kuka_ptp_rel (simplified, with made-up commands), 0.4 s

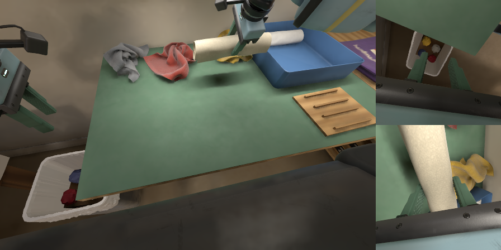R joints 133 46 -89 94 77 -80 -40, 649 -261 143, 45 -1 -89, 89 -1 45, 53. L joints 132 54 -80 118 103 -104 -15, 444 246 148, -1 1 -100, -99 -16 1, 40. Torso joints 309. Base. Head -12 58. Camera 213 -14 394, 52 -11 -85, -21 -98 0

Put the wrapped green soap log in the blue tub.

R: GRIP(48.9)
SET_base({forward 1.3, left -11.0, turn_left 0.00})
